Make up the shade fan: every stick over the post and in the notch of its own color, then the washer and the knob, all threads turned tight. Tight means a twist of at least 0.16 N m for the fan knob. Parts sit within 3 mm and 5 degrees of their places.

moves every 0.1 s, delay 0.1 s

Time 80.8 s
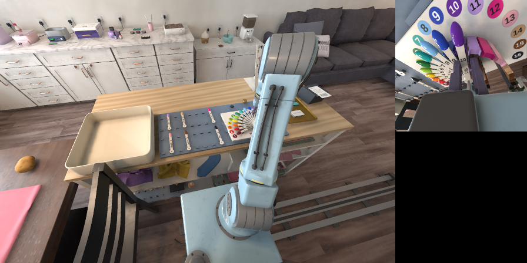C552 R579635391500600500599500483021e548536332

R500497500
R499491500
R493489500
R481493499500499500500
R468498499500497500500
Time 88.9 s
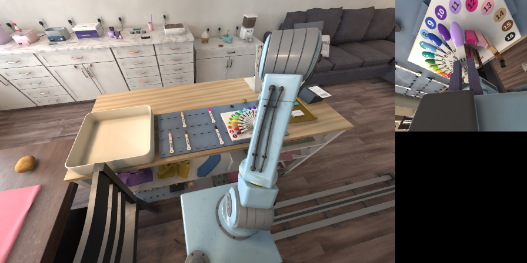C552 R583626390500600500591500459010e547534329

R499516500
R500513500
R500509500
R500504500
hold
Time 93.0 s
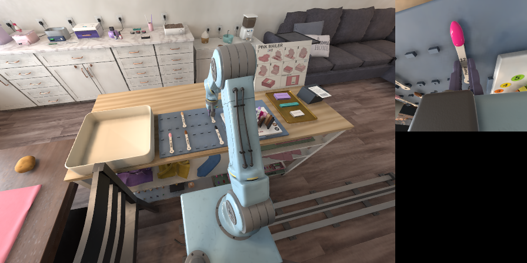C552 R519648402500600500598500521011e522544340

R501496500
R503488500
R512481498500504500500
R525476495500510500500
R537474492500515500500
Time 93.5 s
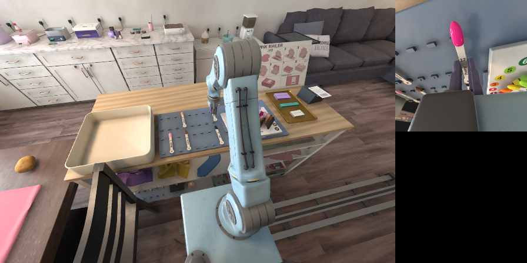C552 R523642401500600500599500516010e524541337

R544474491500517500500
R547476491499518500500
R550477490499519500500
R550479490500519500500
R549480490500520500500
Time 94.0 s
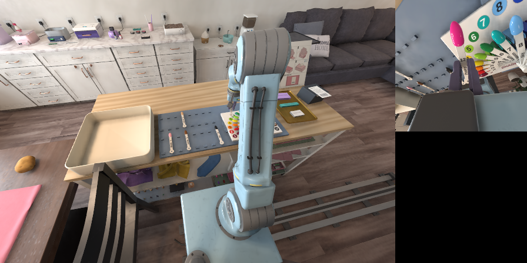C552 R548629396500600500599500483010e533534329

R550482490500520500500
R553483490500520499500e512497496
R551487490500519499500
R547492491499518500500
R538499493500515500500
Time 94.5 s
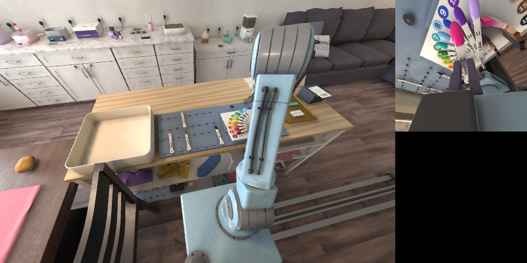C552 R576620390500600500586500448010e541532326

R525506495500510500500
R512507497500505500500
R504504499
hold
hold
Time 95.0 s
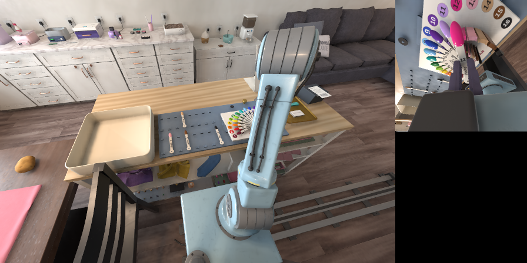C552 R585622388500600500578500437010e545533328

hold
R502502501
R503504501
R502506500
R501508500
R500517500
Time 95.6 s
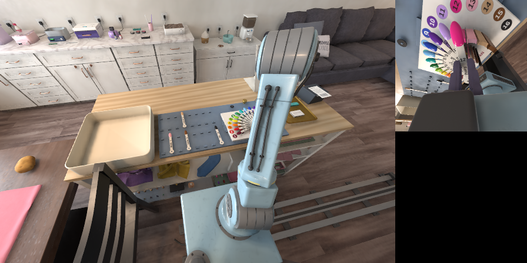C552 R586623388500600500578500437010e546534329

R500524500
R500520500
R500510500
R500503500
hold
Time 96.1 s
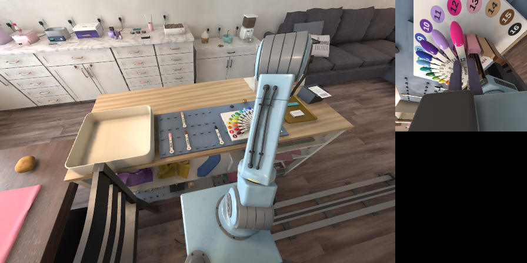C552 R586632388500600500578500437010e546536332

hold
R500500500500501500511
hold
hold
hold
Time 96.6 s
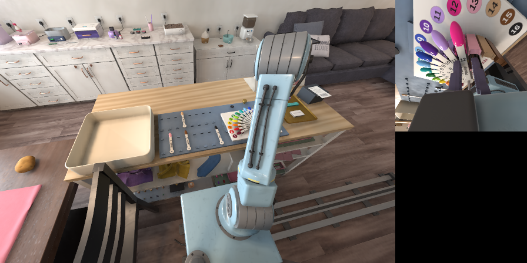C552 R586632389500600500577500437022e546536333

R500499500
R499491500
R497482499500499499500
R486475496500497499500
R472473492500494500500
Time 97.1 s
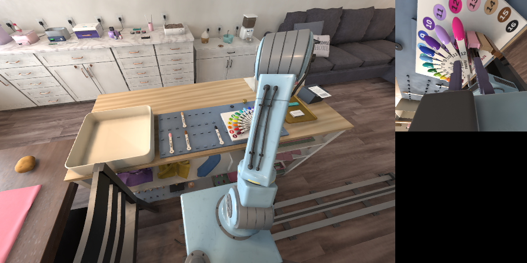C552 R585627388500600500578500438022e545535331

R460479488500491500500
R452489485500490500500
R447497484499489500500
R447501483499489500500
R447504484500489501500
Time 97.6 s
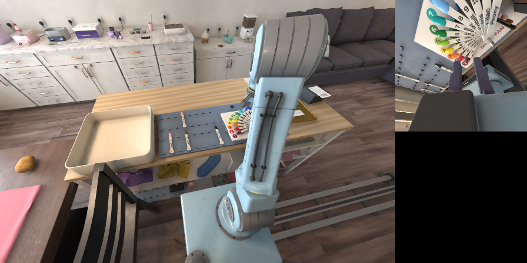C552 R560620381501600500588499452022e537527317

R448505484500489501500
R448507484500489500500
R447509484500489500500
R447510484500489500500
R448510484500489500500
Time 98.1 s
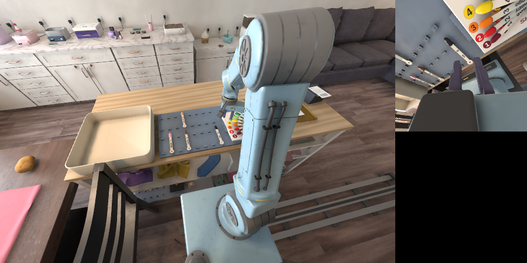C552 R532623372500600500596500471022e530523307

R448511484500489500500
R449512484499490500500
R449513484499489501500
R449514484500489501500
R449514484500489500500
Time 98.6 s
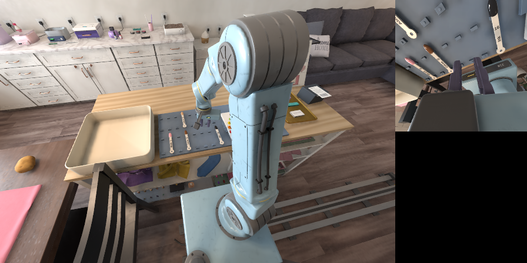C552 R503630364500600500600500492022e521524306

R449514485500490500500
R449515485500490500500
R449516485500489500500
R452516486500489501500
R456515486500491501500
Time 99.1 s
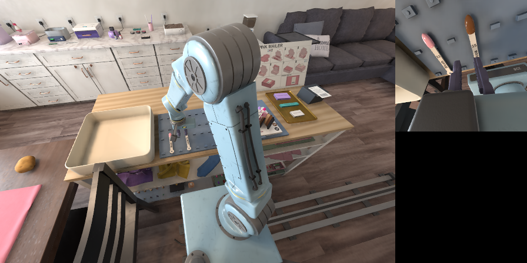C552 R476638355501600500599499512022e508528308

R467512490500494500500
R480510494500496500500e484507500
R491505497
hold
hold
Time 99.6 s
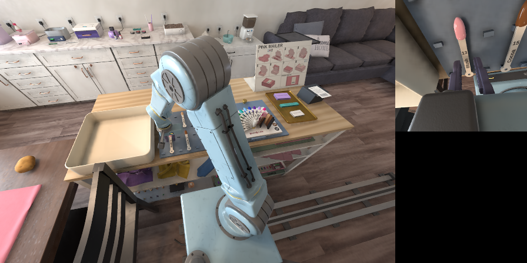C552 R463643351500600500598500520022e499532309

R500500500
R500501500500499500500
R500508501
R501514501
R502512500
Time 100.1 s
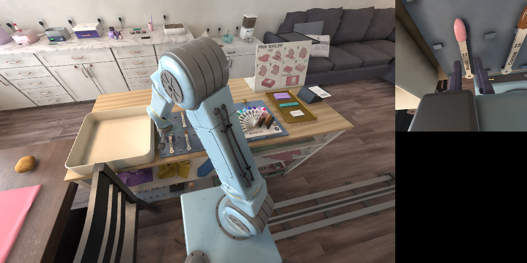C552 R463646351500600500598500521022e498533310

R502506500
hold
hold
R501500500500500500478
hold
hold
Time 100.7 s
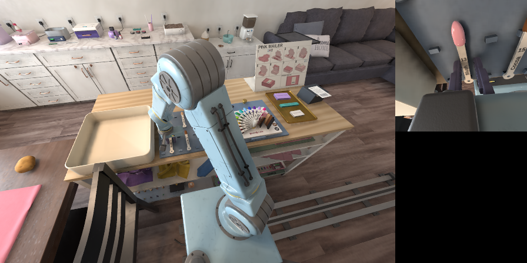C552 R463648351500600500598500521022e497534311

hold
hold
hold
R500498501
R502492501
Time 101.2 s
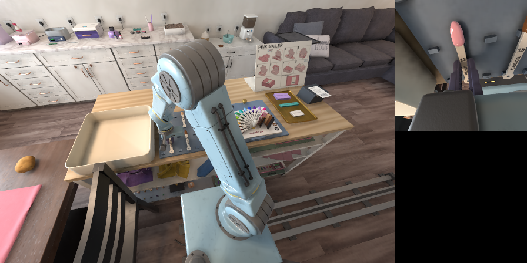C552 R464648351500600500598500521010e497534311

R506485502500501500500
R520481505500505500500
R534479510500509500500
R544480512500512500500
R548482513500513500500
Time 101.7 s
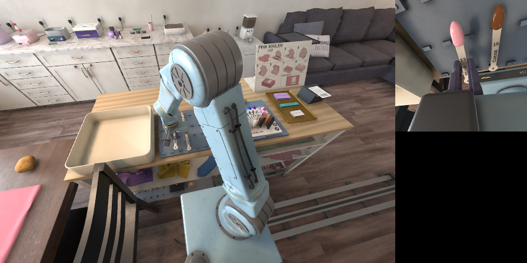C552 R472640354500600500599500514010e504530308

R550484514500513500500
R550486515500513500500
R550487514500514499500
R551487514500514499500
R551488514500514500500
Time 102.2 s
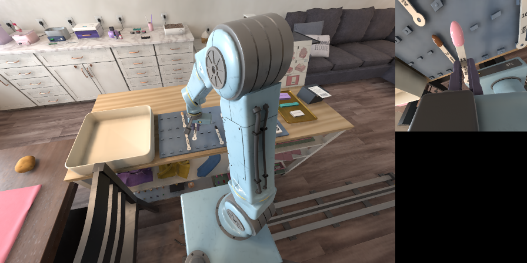C552 R499632361500600500599500489010e518524305

R551489515500513500500
R551489515500513500500
R551490515500514500500
R552490515500514500500
R551491515500514499500
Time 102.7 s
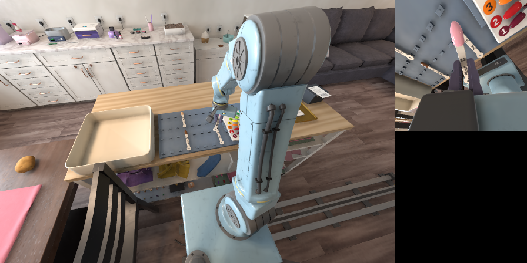C552 R527625369499600500593500464010e528523306

R551492515500514499500
R551492515500513500500
R553492515500513500500
R552494515500514500500
R551496515500514500500
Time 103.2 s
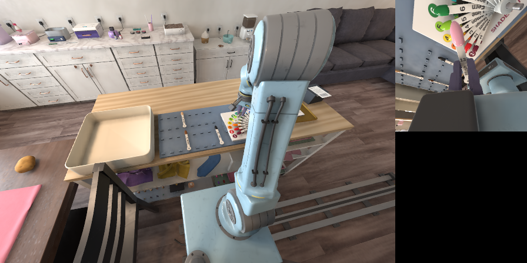C552 R556620377500600500581500441010e535525312

R552497515500514500500
R550499514500513499500
R544502513500512499500
R532506509500509500500
R519508505501505500500
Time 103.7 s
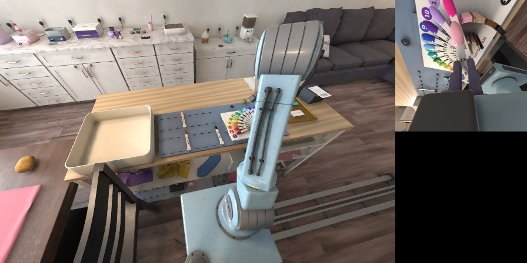C552 R583620385500600499564499423010e543531324

R508505502
R502502501
hold
hold
R501501500
R503503499
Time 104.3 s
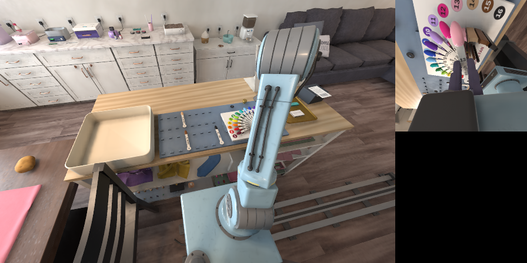C552 R588622386500600500560500420010e545533327

R502505499
R501508500
R500515500
R500520500
R500516500
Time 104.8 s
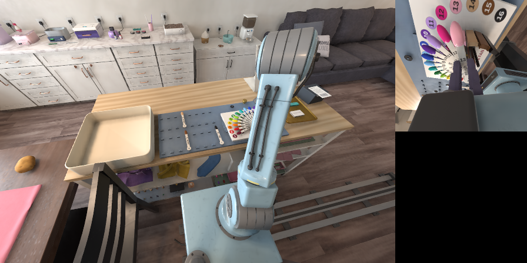C552 R589626386500600500560500420010e546534329

R500510500e497504507
Re497502504
hold
hold
R500500500
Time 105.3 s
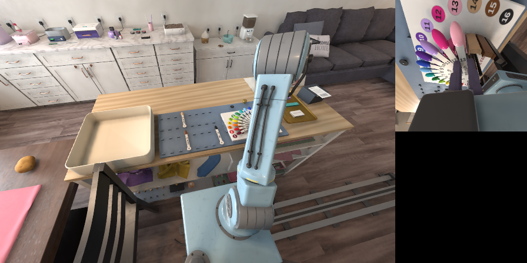C552 R589631386500600500560500420010e545536332

R500500500500500500511
hold
hold
hold
R500499500
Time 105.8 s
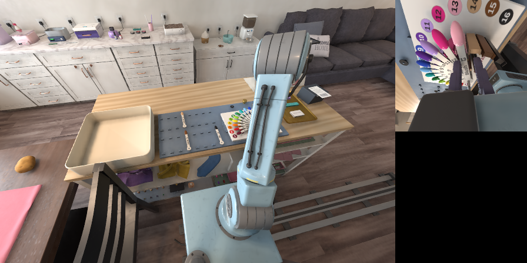C552 R589631386500600500560500420022e546536332

R500494500
R497488501
R486488501500497500500
R474492502500492500500
R461497502500488500500
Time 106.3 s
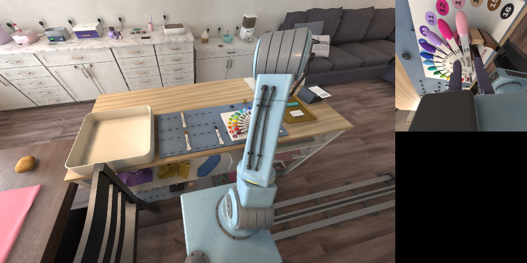C552 R584627387500600500563500422022e544534330

R451500503499486500500
R447502503499485500500
R446504503500484500500
R448505502500484500500
R446506503500484500500
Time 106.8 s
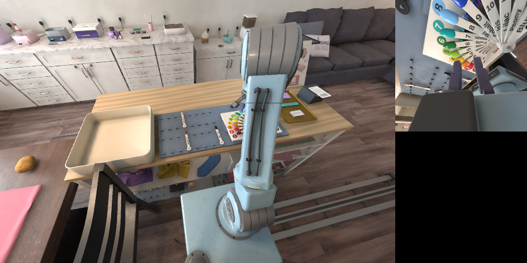C552 R558628388500600500582500442022e535531325

R446506504500485500500
R448506503500485501500
R447508503500484501500
R447508503500485500500
R447508502500485500500
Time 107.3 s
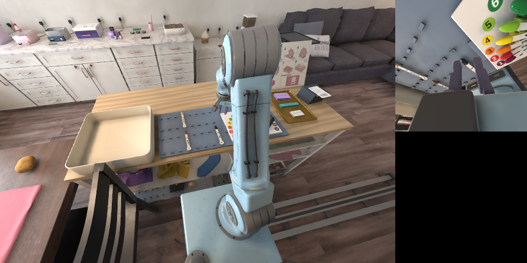C552 R528631390500600500595500469022e525532324

R448508503500485500500
R447509503500484500500
R447510503500485500500
R448510503500485501500
R448512503500485501500
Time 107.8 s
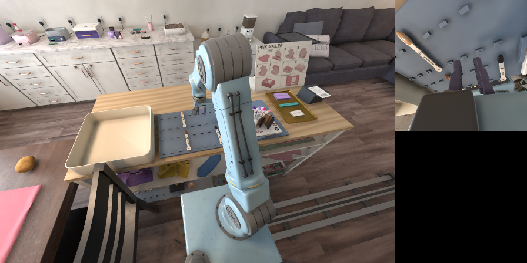C552 R499636392500600500600500497022e513536327

R453512503500486500500
R457512502500487500500
R469511502501491500500
R481510501501495501500
R491506500500497501500
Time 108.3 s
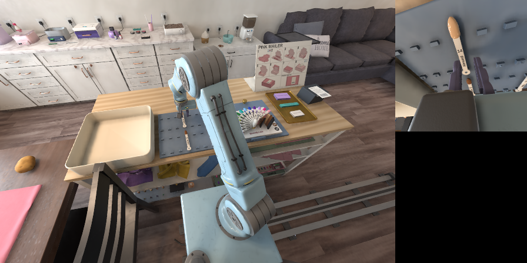C552 R478643393500600500598500519022e503543331

hold
hold
hold
R501508501
R501514501
R502512501
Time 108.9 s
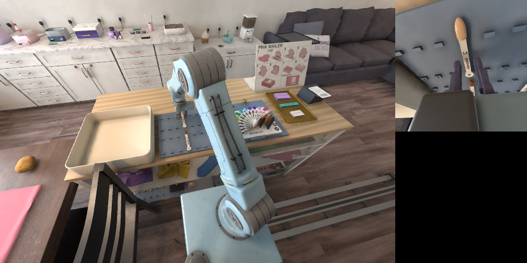C551 R476645393500600500598500521022e502545333

R502506500
hold
hold
R501499500500500500478
hold
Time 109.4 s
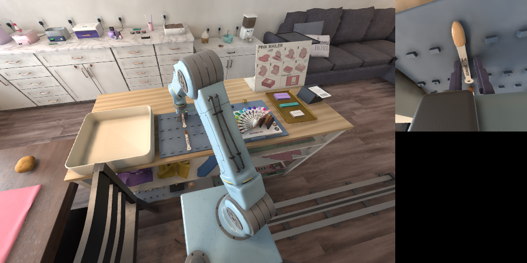C552 R477648393500600500598500521022e501546334

R500500500
hold
hold
hold
R500499500
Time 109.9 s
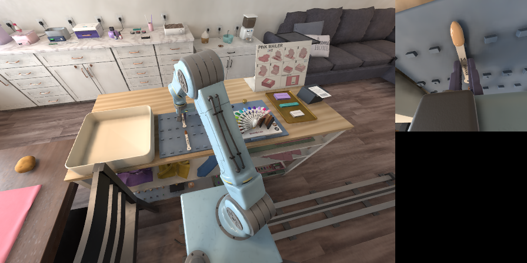C552 R477648393500600499598500521011e501546334

R502494500500501500500
R505488500500502500500
R517484498500506500500
R531482497500511500500
R542481497500515500500
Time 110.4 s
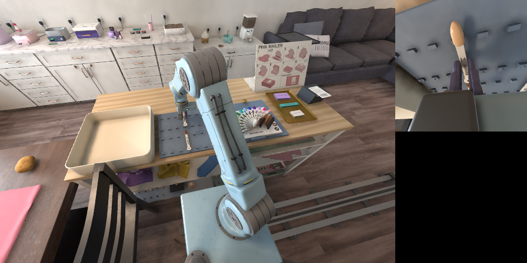C552 R479645393500600500598500519010e504543332

R548482497500517499500
R551484496500518499500e518485487
R552484495500518500500
R551485495499518500500
R551486496499518500500
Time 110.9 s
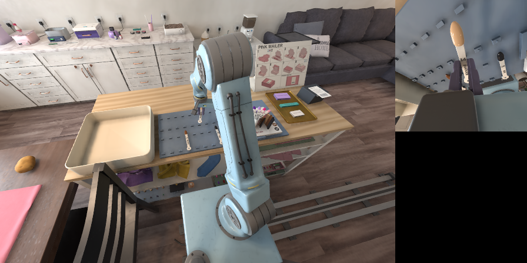C552 R506634391500600500599500485010e515535325

R551487496500518500500
R553487496500519500500
R552488496500518499500
R552488496500518499500
R552489496500519500500
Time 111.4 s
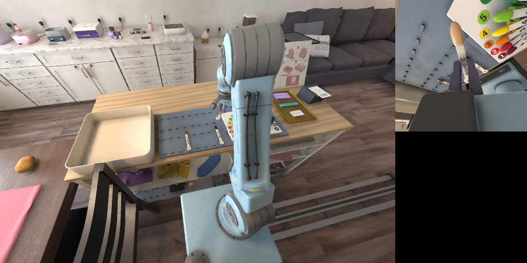C552 R535627388500600500588500452010e525530321

R553490496500519500500
R553490496500518500500
R552490496500518500500
R553492496500519500500
R553495496500519500500
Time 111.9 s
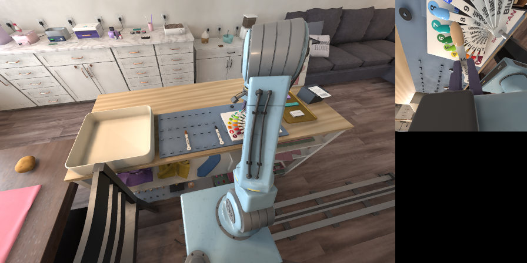C552 R563621386500600500566500425010e535529321

R549498496500517500500
R544501497499516499500
R532504498500511499500
R519508498500507500500
R508506499
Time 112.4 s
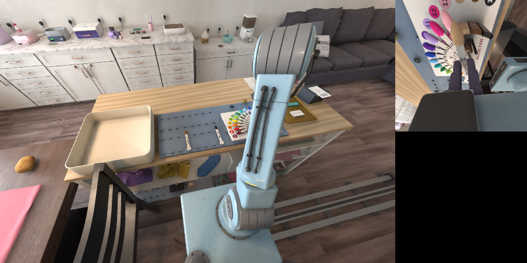C552 R588620384500600500541500409010e543532326

R502502500
hold
hold
R501501500
R502502499
R502505499
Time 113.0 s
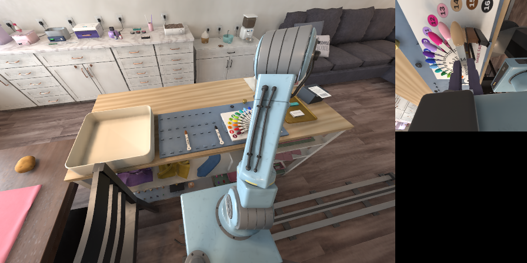C552 R590622384500600500538500408010e544533328

R501508500
R501513500
R500516500
R500513500
R500509500
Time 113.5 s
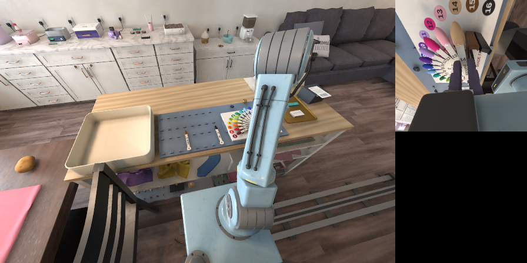C552 R591627383500600500538500408011e545535330

R500504500
hold
hold
R500500500500499500511
hold
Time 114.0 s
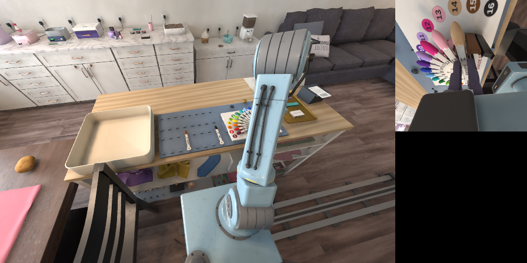C552 R591630383500600500538500408010e545535331

R500500500500500500500
hold
R500496500
R499488500
R493481499500497500500
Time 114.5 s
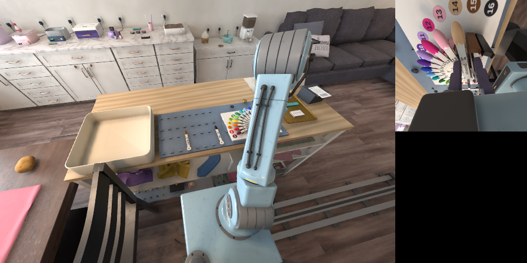C552 R591628383500600500539500408022e545535331

R481478496500493500500
R468482492500488500500
R456489488500484500500
R450497487500482500500
R448501486500481500500
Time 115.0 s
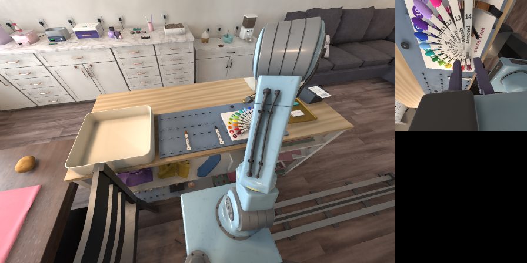C552 R578620380500600500554500416022e540528320

R449504486500481500500
R448506486500480500500
R448508486499480500500
R448510487499481500500
R450511487500482501500
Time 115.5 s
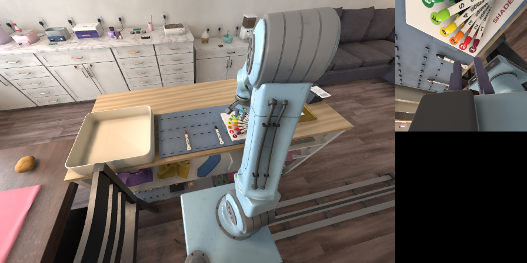C552 R547623372501600500582499443022e533523309

R450511487500481501500
R450512487500481500500
R449513486500481500500
R450514486500482500500e482503499
R450515487500482500500e480504501
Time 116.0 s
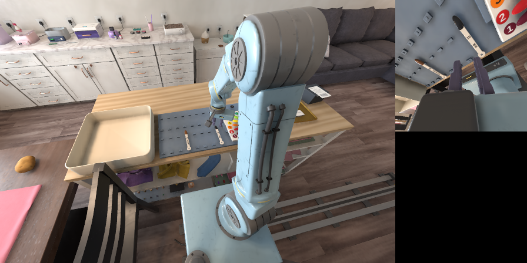C552 R519630365500600500597500476022e526523305

R451515488500482500500e480505504
R452516487500482501500
R453517487500482501500
R457517489500484500500
R465516491500487500500
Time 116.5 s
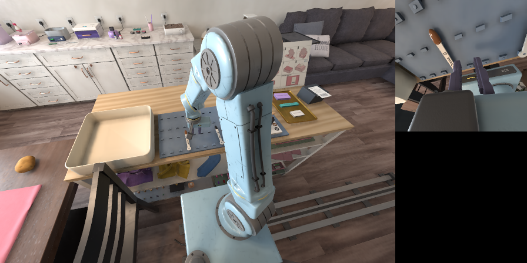C552 R493638358500600500600500509022e515526307

R477514494500491500500
R488509497500495501500
R495504499
hold
hold
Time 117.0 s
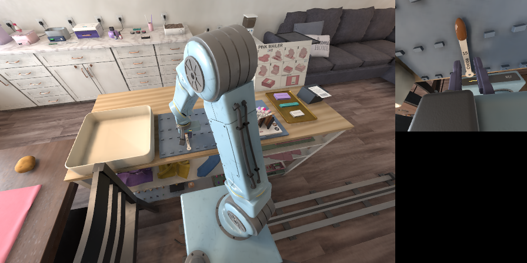C552 R484644356500600500598500521022e508529310

hold
R501507500
R502514500
R502512501
R502505500500500500478
R502502500
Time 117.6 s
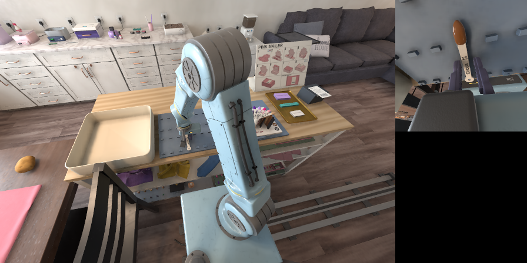C552 R484648356500600500598500521022e507531313

hold
hold
R500500500
hold
R500499500
